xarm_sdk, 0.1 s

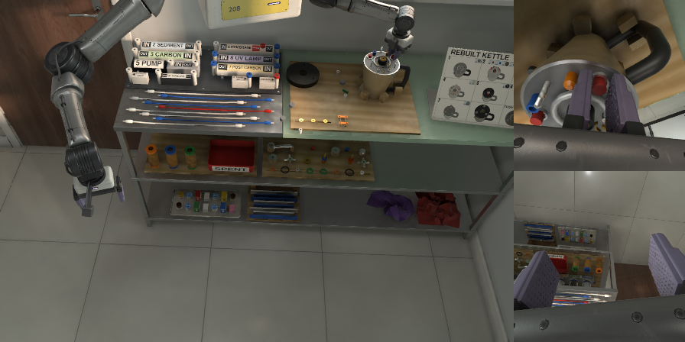R 491 -539 365, 0 0 -100, 0 -100 0, 94. L -61 644 198, -2 3 -100, 89 46 0, 18. Base. Camera 1278 -337 1456, -57 17 -80, 26 97 2
right.set_servo_cartesian([490.7, -539.5, 364.8, 180.0, 0.0, 0.0])
right.set_gripper_position(850)
left.set_servo_cartesian([-60.7, 644.4, 198.0, -179.8, -1.7, 117.5])
left.set_gripper_position(161)
base.move(0.0, 0.0, 0.0)

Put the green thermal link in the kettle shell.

right.set_servo_cartesian([490.3, -539.4, 364.8, 180.0, 0.0, 0.0])
left.set_servo_cartesian([-62.7, 627.9, 224.0, -179.8, -1.7, 111.5])
base.move(0.0, -0.1, 0.0)
